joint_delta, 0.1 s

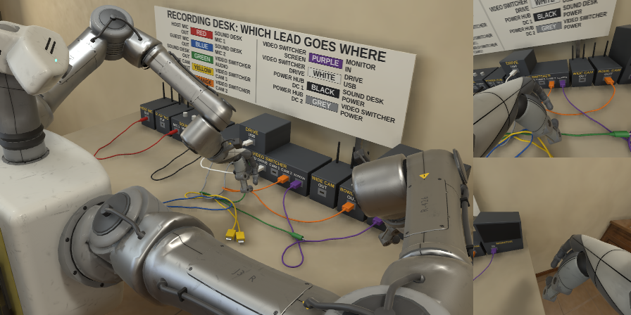R joints 125 119 -120 122 -105 55 -99, 500 -444 1092, 27 33 -91, 76 -64 0, 10, tips 17 32 122, 18 69 124, 7 47 80, -11 43 71. L joints 109 42 -111 106 -127 51 -42, 635 27 955, 15 -39 -91, -93 -36 0, 10, tips 17 -32 122, 18 -70 124, 7 -47 80, -11 -44 71. Torso joints 699. Base. Camera -210 -691 1609, 66 60 -45, 68 -73 0

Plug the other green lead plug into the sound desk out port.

R499500498501498497502499t500500500m500500500r500500500 L496446507459494451464500t500500500i500500500m500500500r500500499 T502
